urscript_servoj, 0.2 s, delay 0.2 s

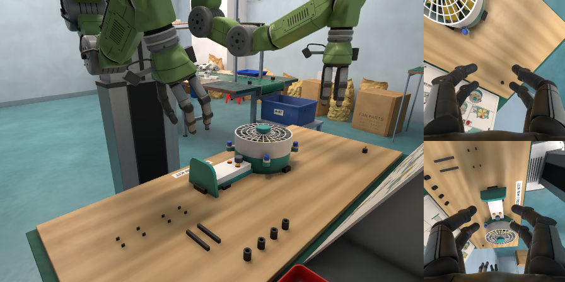R joints 6 -30 69 81 126 163 -62, 421 -157 191, 4 29 -96, -99 14 0, 61, tips 18 -38 147, 18 38 147, -18 38 147, -18 -38 147. L joints 9 -2 60 58 113 156 45, 520 266 182, 0 0 -100, -50 86 0, 60, tips 18 38 147, 18 -38 146, -18 -38 146, -18 37 146. Torso joints 778. Base. Camera 853 -475 351, -70 61 -37, 67 75 -2
servoj([0.0985, -0.5304, 1.2041, 1.4214, 2.1930, 2.8523, -1.0809]) # right
rq_move(132) # right
set_thumb([0.018, -0.038, 0.147]) # right
set_index([0.018, 0.038, 0.147]) # right
set_middle([-0.018, 0.038, 0.147]) # right
set_ring([-0.018, -0.038, 0.147]) # right
servoj([0.1562, -0.0436, 1.0415, 1.0195, 1.9804, 2.7165, 0.7794]) # left
rq_move(134) # left
set_thumb([0.018, 0.038, 0.147]) # left
set_index([0.018, -0.038, 0.146]) # left
set_middle([-0.018, -0.038, 0.146]) # left
set_ring([-0.018, 0.037, 0.146]) # left
set_torso([0.778])
set_base([0.000, 0.000, 0.0000])

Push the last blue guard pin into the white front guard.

servoj([0.2189, -0.5855, 1.3455, 1.3070, 2.1361, 2.8635, -1.2116]) # right
set_thumb([0.018, -0.039, 0.147]) # right
set_index([0.018, 0.039, 0.147]) # right
servoj([0.1556, -0.0432, 1.0409, 1.0191, 1.9794, 2.7161, 0.7809]) # left
rq_move(132) # left
set_ring([-0.018, 0.038, 0.146]) # left
set_base([0.000, 0.000, 0.0002])
